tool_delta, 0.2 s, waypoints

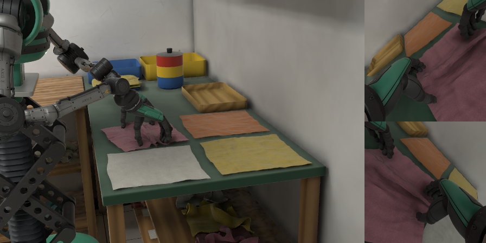R -116 519 1413, -1 100 4, 89 -1 46, 58, tips 15 10 124, 21 85 125, 3 82 125, -13 85 122, -28 88 109. L -174 518 1586, 2 100 -4, -98 1 -20, 84, tips 15 3 125, 21 -98 125, 4 -93 126, -12 -97 121, -27 -95 107. Base. Camera 533, -1 31 95, 100 4 0

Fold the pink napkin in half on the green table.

R499497504501500500538t500476499i500517500m500532498r500515499l500513495 L499496503499500500512t500508498i500496500m501483499r500495500l499493497 B500500500
